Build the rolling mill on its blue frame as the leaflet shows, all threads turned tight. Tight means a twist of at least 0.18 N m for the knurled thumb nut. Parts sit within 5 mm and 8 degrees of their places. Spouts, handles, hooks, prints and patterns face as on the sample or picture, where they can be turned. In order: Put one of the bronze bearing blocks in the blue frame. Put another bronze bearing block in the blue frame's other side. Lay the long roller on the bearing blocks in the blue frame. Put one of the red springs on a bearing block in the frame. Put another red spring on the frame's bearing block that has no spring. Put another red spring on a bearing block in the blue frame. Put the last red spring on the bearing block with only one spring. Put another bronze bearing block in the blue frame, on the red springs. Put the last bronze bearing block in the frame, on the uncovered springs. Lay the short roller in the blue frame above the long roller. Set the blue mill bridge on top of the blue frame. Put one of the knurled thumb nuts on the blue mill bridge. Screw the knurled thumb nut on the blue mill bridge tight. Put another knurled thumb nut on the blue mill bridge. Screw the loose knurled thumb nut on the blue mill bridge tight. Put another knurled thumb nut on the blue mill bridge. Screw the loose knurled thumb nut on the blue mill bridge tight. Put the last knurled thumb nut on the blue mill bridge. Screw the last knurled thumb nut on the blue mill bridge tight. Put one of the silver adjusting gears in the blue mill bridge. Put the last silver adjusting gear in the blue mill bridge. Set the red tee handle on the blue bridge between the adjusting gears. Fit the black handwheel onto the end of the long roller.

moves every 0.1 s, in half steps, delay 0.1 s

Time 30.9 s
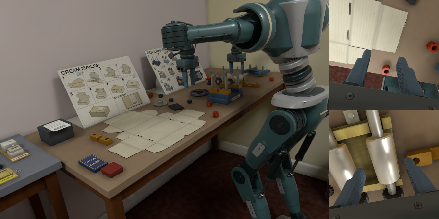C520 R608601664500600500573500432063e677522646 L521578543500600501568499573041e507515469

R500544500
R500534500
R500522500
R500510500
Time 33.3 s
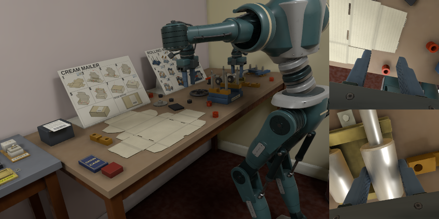C520 R609601664501600500573499432044e677522646 L521578544500600501568499573041e507516469

R479380467
R473390451
R466412434
R461422427e474464500
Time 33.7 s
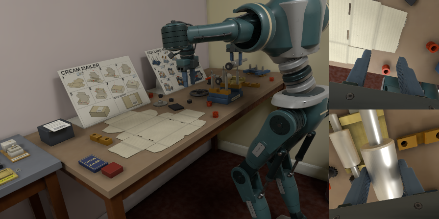C520 R604578655501600500573500432044e677512646 L521578544500600501568499573041e507515469

R458436417e464468499
R457446413e457472498
R456460409e451478497
R454466410e443478494
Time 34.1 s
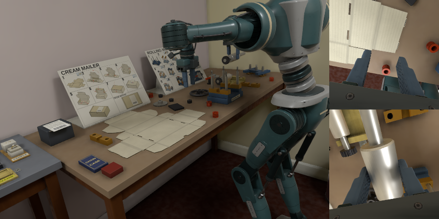C520 R596568638501600500573500432044e668507646 L521578544500600501568499573041e507515469

R454474406e436480491
R454478406e436484489
R459480413e437488487
R465484426e445488486
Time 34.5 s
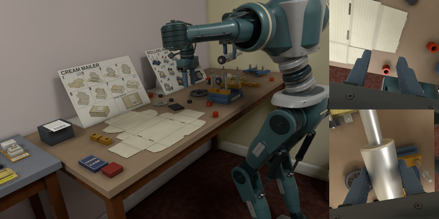C520 R586565618500600501573500432044e654504644 L521578543500600501568499573041e507515469

R476486447e462494489
R485488468e479494493
R494488487500500502500e493494497
R497488496e498496498
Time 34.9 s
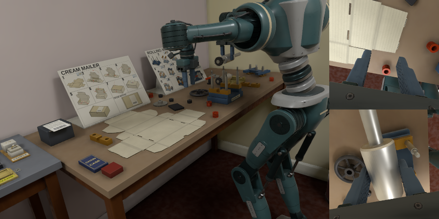C520 R581564608500600500573500432044e647503642 L521578543500600501568499573041e507515469

Re502496500
hold
R500490498
R497492490
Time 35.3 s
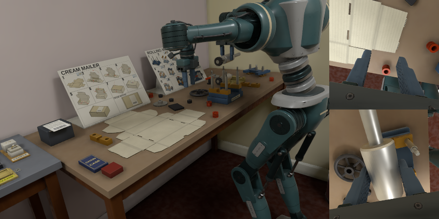C520 R581564608500600501573501432044e647503642 L521578544500600501568499573041e507515469

R491498477498500502500
R484504460
R478508449e457502484
R476512445e450502479
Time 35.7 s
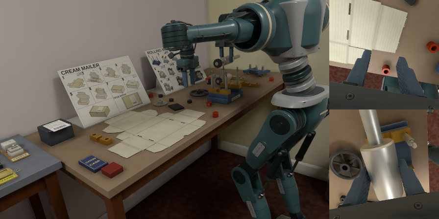C520 R577567601499600500573501432044e641505640 L521578544500600501568499573041e507515469

R476516449e455508480
R485534466e468518487
R493554483e481526493
R499568496e490534497
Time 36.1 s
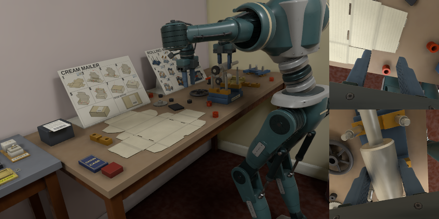C520 R574574594499600500573501432044e634507637 L521578543500600501568499573041e507515469

R502570498e492542499
R502566500e494540499
R502558500e495536497
R502540500e495518497
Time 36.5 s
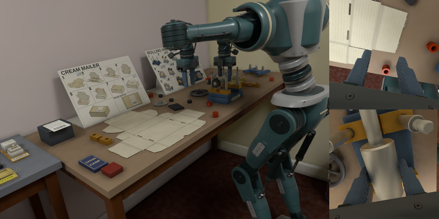C520 R574593594499600500573501432044e632518636 L521578543500600501568499573041e507515469

R500520498
R500512498
R502510498
R502504500
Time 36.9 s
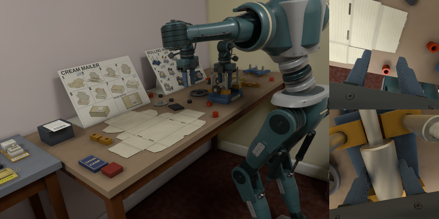C520 R574599593499600500573501432044e631520636 L521578543500600501568499573041e507515469

R500500500
hold
hold
hold
R502502500498500500514
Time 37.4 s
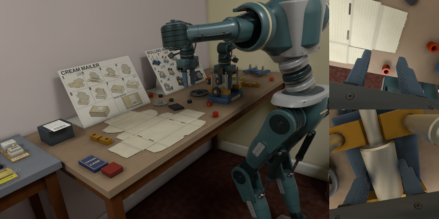C520 R574600593499600501573501432044e631522636 L521578543500600501568499573041e507515469

hold
R502500500
hold
hold
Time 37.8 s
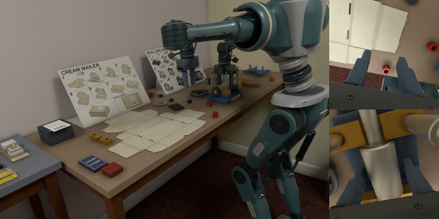C520 R574600593499600500573500432058e631522636 L521578543500600501568499573041e507515469

hold
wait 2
R500488500 L507504509500510500500
R500468500 L519510519500520500500
R502440502 L529516530500530500500
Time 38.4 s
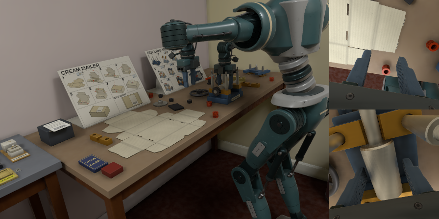C520 R574597593499600500573500432058e631520636 L523579545500600501573499568041e506514472

R507416503 L535518535500536500500
R514400512 L538520539500538500500
R526398523 L538522539500540500500
R546410538 L538520539500540500500e486488573
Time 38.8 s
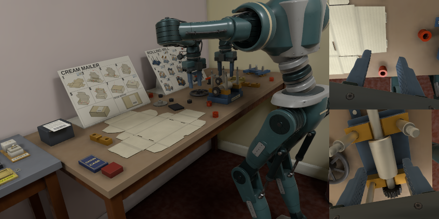C520 R577578596499600500573501432058e637509639 L530583553500600501589500546041e501512486

R562426552e585456526 L538520539500540500500e486486573
R576450564 L538520541500538500500
R583472571 L538522541500540498500
R588494574 L538522539500540500500
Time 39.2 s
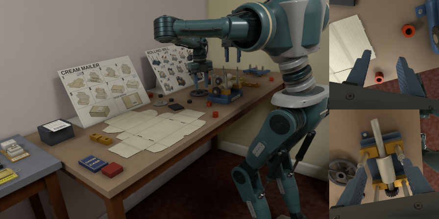C520 R592566608499600500573501432058e658503644 L539588562500600500598500518041e499510502

R588504574 L538522539500538500500
R587514572 L536530537500536500500
R587522572e612516492 L531540534500534500500
R585526572e609518484 L519540521500522500500
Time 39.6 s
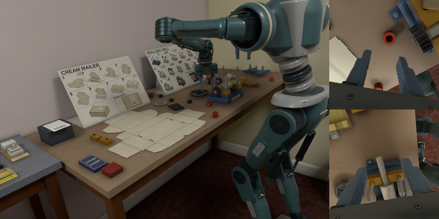C520 R611569624499600500573501432058e683507645 L546594570500600500600500491041e500513517

R585524572e606522476 L509532509502510500500
R585526572e597518470 L502518502
R585526570 L500506500500500500500e501496504
R579522567 Le500496502
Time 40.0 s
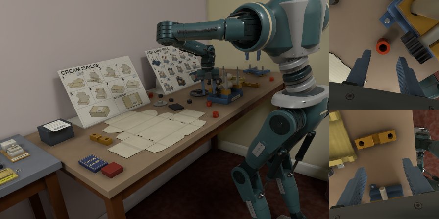C520 R629574639499600500573500432058e704511639 L547599571500600500599500486041e501515520

R572520562
R553516545
R532510528
R514504512
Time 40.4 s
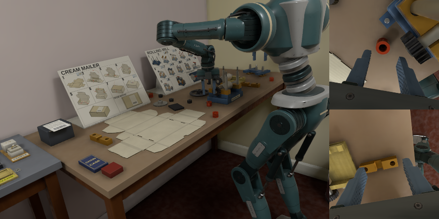C520 R641578649499600500573500432058e714514633 L547599571500600500599500486041e501515520

hold
hold
hold
hold
R500500500500500502500 L498514500
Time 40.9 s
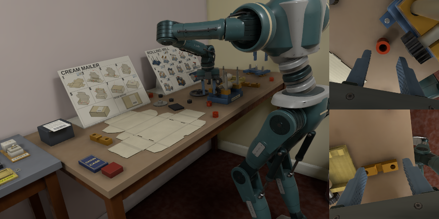C520 R641578650500600500573500432058e714514633 L547599571500600500599500486041e501515520

L496528501
L498544500
L498552500
L500546500
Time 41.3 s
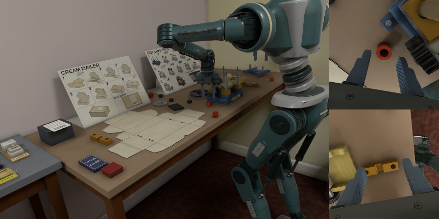C520 R641578650499600500573501432058e715514633 L547606571500600500599500486041e501517521

L500532498
L500516500502500500500
hold
L500500500
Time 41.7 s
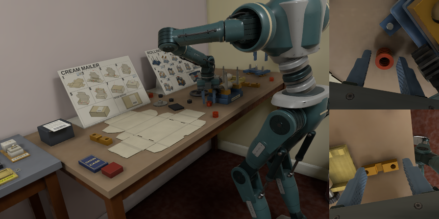C520 R641578650499600500573501432058e715514633 L547612571500600501599500486041e502522522

L500500500500500500460
hold
hold
hold
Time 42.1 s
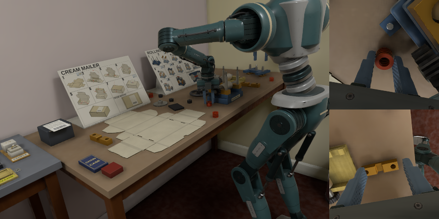C520 R641578650499600500573501432058e715514633 L547612571500600501599500486027e502522522

hold
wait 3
L500488500
L500472500e497476496
L500444502
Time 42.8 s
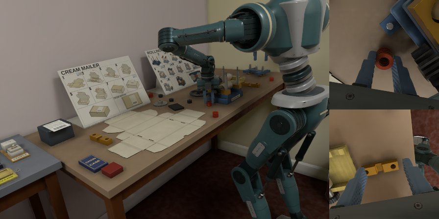C520 R641578650499600500573501432058e715514633 L547610571500600501599500486026e501520522

L501422504
L503406508
L506398513
L509396523
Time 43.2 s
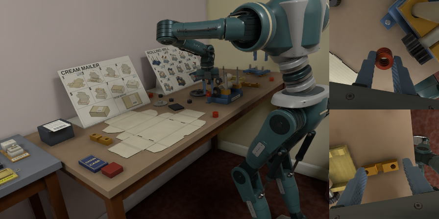C520 R641578650499600500573501432058e715514633 L547593572500600501599500486026e501510519

L515398530
L518402540e516448528
L521408547e519448536
L524420553e522456543
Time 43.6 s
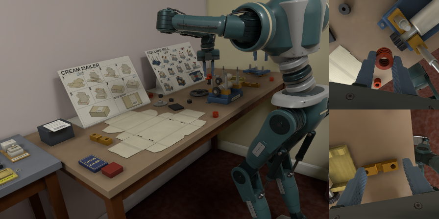C520 R641578650499600500573501432058e715514633 L550571579500600501599500486026e504499524

L524434553
L519456544502500502500
L512476529
L506490513
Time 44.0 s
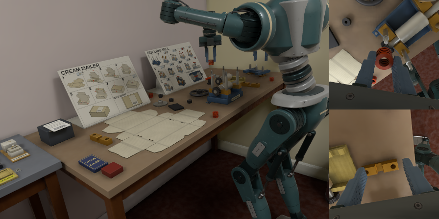C520 R642578650499600500573501432058e715513633 L555559589499600501599501486026e508494531

hold
hold
hold
hold
L500514498
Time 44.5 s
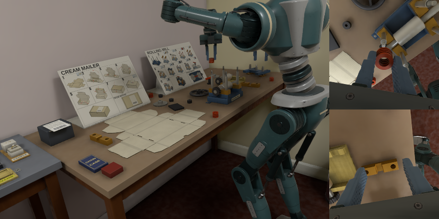C520 R641578650499600500573501432058e715513633 L556558590499600502599501486026e508494532

L500528498500500498500
L500544498
L498554498498500498500
L500558498
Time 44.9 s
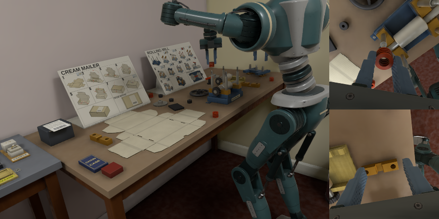C520 R641578650499600500573501432058e715513633 L555565590500600501599500486026e508497532

L500552500500500500500
L500538500e501510506
L500524500
L500514500
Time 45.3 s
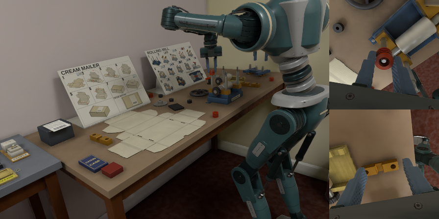C520 R641578650499600500573501432058e715514633 L555575590500600501599500486026e507502534

L500510500
L500506500
hold
L500500500
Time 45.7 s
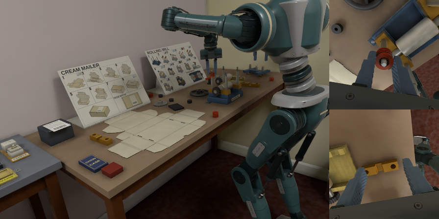C520 R641578650499600500573501432058e715514633 L555577590500600501599500486026e507503535

hold
L500502500
L500508500
L500520500
L500536500
L500550500
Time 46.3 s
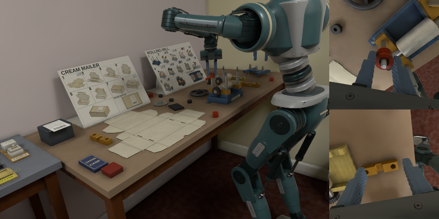C520 R641578650499600500573501432058e715514633 L555580590500600501599500486026e507505536

L500552500
L500548498
L502536500
L502524500
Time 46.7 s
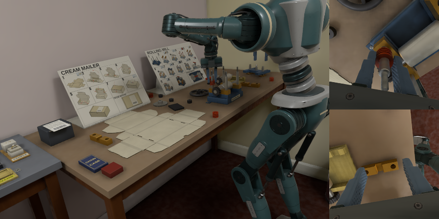C520 R641578650499600500573501432058e715514633 L555590590500600501599500486026e508510538

L500514500
L500510498
hold
hold
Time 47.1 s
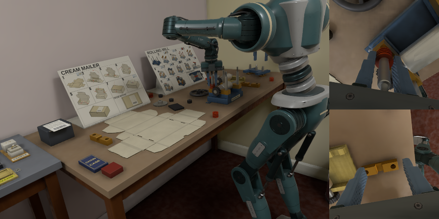C520 R642578650499600500573501432058e715514633 L555593590500600501599500486026e508511538

L500502498500500500515
hold
L500500500
hold
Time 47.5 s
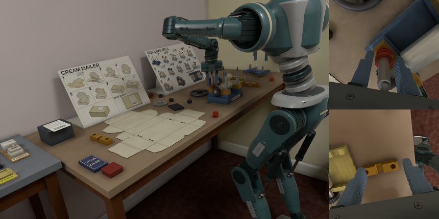C520 R641578650499600500573501432058e715514633 L555593590500600501599500486038e508512538

hold
hold
L500500500
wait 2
R509506505500498500485 L500488500
R520514509 L500470500
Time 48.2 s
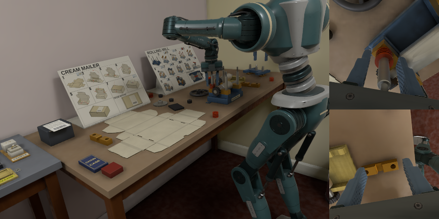C520 R642578650499600500573501432058e715514633 L555593590500600501599500486041e508512538

R539526519500496498500 L500444500
R555536528500494498500 L498422500498498500500e498454484
R568546535500492500500 L496402501498490498500e501446482
R574552538500492500500 L494396501495478497500e501448478
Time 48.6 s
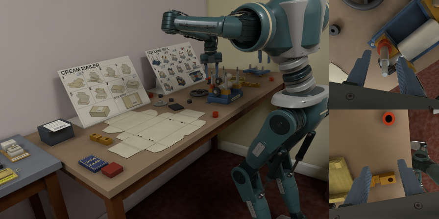C520 R651584654500600500576500435043e719516630 L555580590500600500599500488041e507506536

R565558531500494498500 L488408500493460495500
R548558523502494498500 L482426503489444494500
R526548514 L478456503487430494500
R509532507 L476480503485422492500
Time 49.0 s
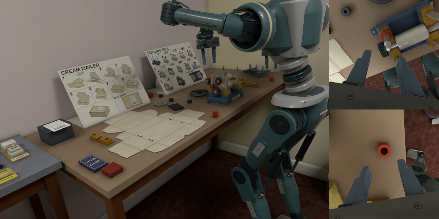C520 R663596660500600500579500439043e724518625 L552562590505600496598496521041e507497531

R500516502 L476494503486420490500e496496486
L477498505486420490500e496496484
L479498507488420490500e493500481
L479498507490420489500e490504475
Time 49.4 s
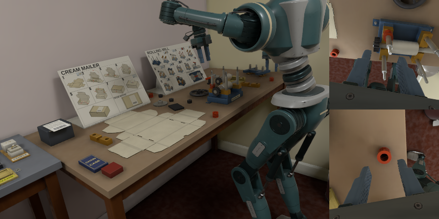C520 R664599661501600500579500439043e724519625 L547560591518598492564494577041e506496527

L477498507492420489500e489502469
L477498509494420487500
L477496511496418486500
L475496512498420486500
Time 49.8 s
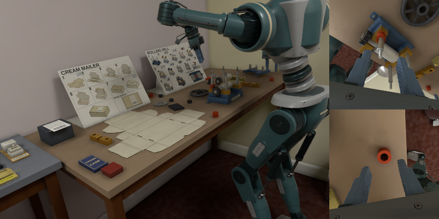C520 R664599661500600500579500439043e724519625 L543559593529596501516494599041e504497523

L475496512502420486500
L476498514504420485500e493498453
L472498514506420485500
L472496514508420487500
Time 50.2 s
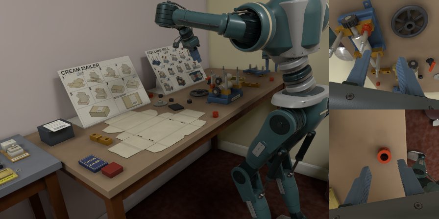C520 R664599661500600500579500439043e724519625 L536559596533591524451495587041e502497510

L469496513508418489500
L468496513511418490500
L466496513511420492500
L466496513513420494500e507480479
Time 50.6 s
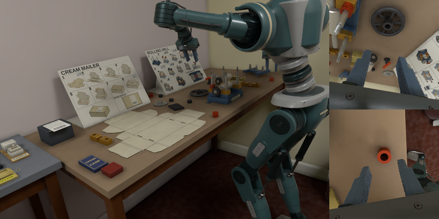C520 R664599661500600500579500439043e724519625 L530558598521587545414495551041e502498503

L465496511514418496500e502492486
L463496509514418498500e497506496
L457500508516418500500e500500512
L453504511516420502500e500496530
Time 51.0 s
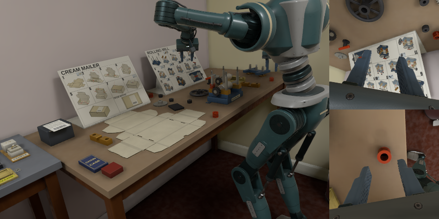C520 R663599661500600500579500439043e724518625 L523557600492581558400495493041e502496500

L442520521517422504500
L430540530515426504500
L423558540512440502500
L423566544508454503500e502532570
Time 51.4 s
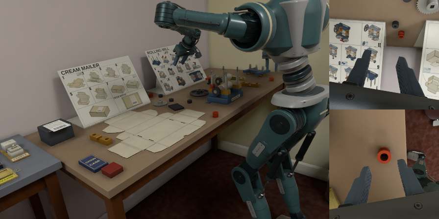C520 R664599661501600500579500439043e724519625 L508565607457574552421497439041e502500513

L427572543507468503500e505534564
L430574545504476501500e506540558
L430578547504484499500e508546553
L432576546504488499500e512546555
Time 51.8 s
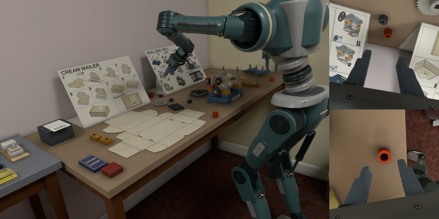C520 R664599661501600500579500439043e724519625 L494578615448572546433499426041e503506524

L434578544502490502500
L438576545
L442572545500496500500
L447562540
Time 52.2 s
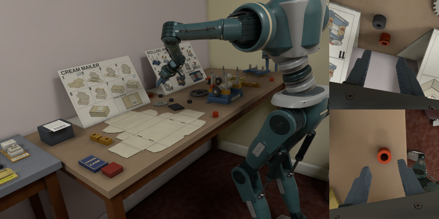C520 R663599661501600500579500439043e724519625 L479596626444571543438499421041e507519538

L462546530502500500500
L476530518
L489512508
L494502503
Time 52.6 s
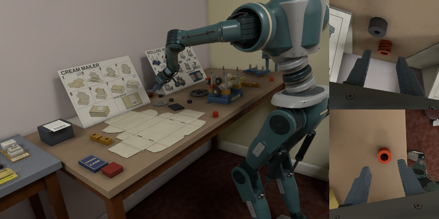C520 R663599661501600500579500439043e724519625 L474603630444571543438500421041e510526542

hold
hold
L493508505
L483518511
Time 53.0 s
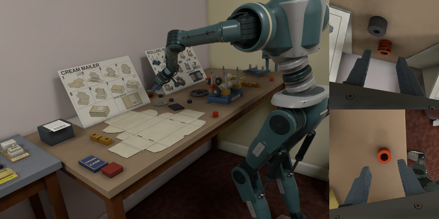C520 R664599661500600500579500439043e724519625 L473604631444571544438500421041e511526543

L474530518
L469536523
L475532520
L482522515
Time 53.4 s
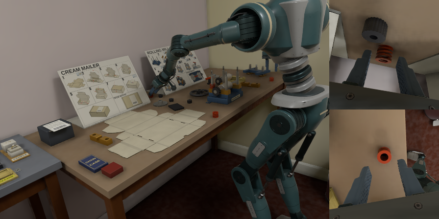C520 R663599661501600500579500439043e724519625 L467610635445571543438500421041e516534549

L491510507
hold
hold
L500500498500498500460
hold
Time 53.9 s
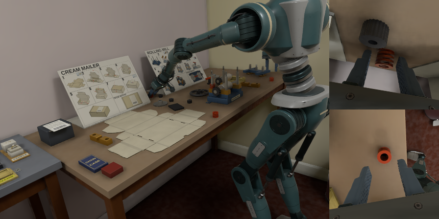C520 R664599661501600500579500439043e724519625 L466612636444571543438500421041e518536550

hold
hold
hold
hold
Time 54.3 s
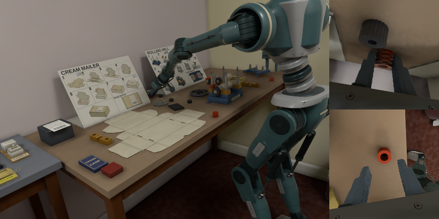C520 R663599661501600500579500439043e724519625 L466612636444571543439500421026e518536550

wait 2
L500486500
L505470495
L522450483e467442470
L542436468500502500500
